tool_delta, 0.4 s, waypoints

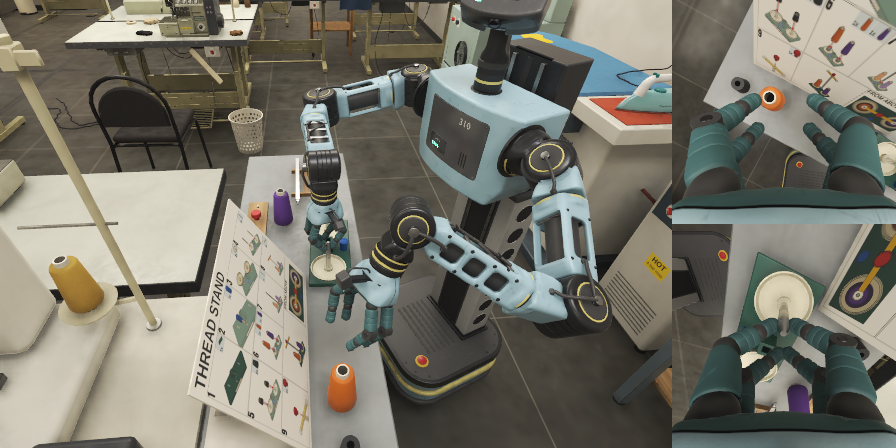R -23 654 689, 0 100 0, -90 0 -43, 7, tips 19 -12 130, 19 12 130, -19 4 130, -19 -6 130. L 27 563 376, -40 88 -25, -54 0 84, 46, tips 19 31 131, 19 -31 131, -19 -31 131, -19 31 131. Base. Camera 754, 0 66 76, 100 -1 0

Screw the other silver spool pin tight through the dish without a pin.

R508484500500500617493t500511495i500482492m500483490r500517491 L500500500500500501499t500500500i500500500m500500500r500500500 B500500500
